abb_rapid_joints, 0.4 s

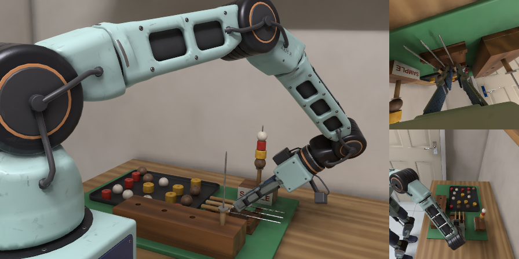R joints 23 71 -13 62 53 84 37, 583 -101 890, 1 75 -67, -100 1 0, 14. Torso joints 423. Base. Camera -258 -327 1256, 90 39 -22, 40 -92 3
MoveAbsJ [22.8,71.1,-12.8,61.8,52.8,84.2,36.8], vmax, fine, tool0;
g_MoveTo 14.0;
Set_torso [423.5];
Set_base [0.0,0.0,0.0];

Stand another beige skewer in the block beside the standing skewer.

MoveAbsJ [23.2,73.6,-12.4,60.3,53.0,83.4,36.2], vmax, fine, tool0;
Set_base [-0.1,-0.2,0.0];
